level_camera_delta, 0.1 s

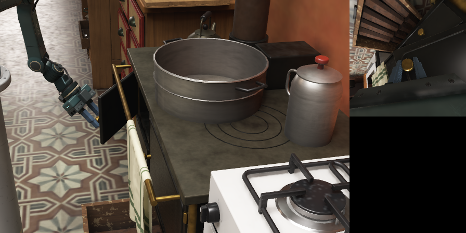R -234 811 1401, 67 72 -16, 40 -17 90, 30. Camera 1387, 1 49 87, 100 -3 0

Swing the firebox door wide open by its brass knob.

R471499520506516511471
